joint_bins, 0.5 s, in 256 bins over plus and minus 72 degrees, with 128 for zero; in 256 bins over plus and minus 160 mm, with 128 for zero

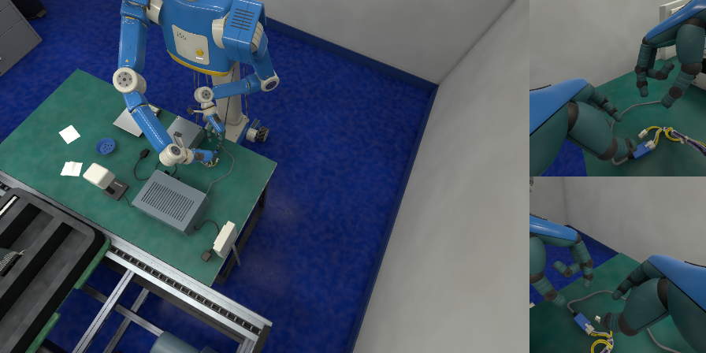R joints 68 1 -82 47 122 -67 -51, 405 184 113, -48 -12 -87, -24 97 0, 14, tips 15 26 124, 15 67 125, 6 43 74. L joints -22 14 -45 128 127 99 -61, 331 174 98, 46 -2 -89, -15 -99 -6, 20, tips 15 -22 125, 15 -71 125, 6 -43 74. Torso joints 662. Base. Camera 881 613 1297, -37 -12 -92, -40 92 5

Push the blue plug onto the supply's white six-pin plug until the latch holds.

128 128 128 128 128 128 128 37 128 128 128 128 128 128 128 128 128 121 156 131 128 142 86 144 0 128 117 127 128 138 128 128 128 128 128 128 128 128
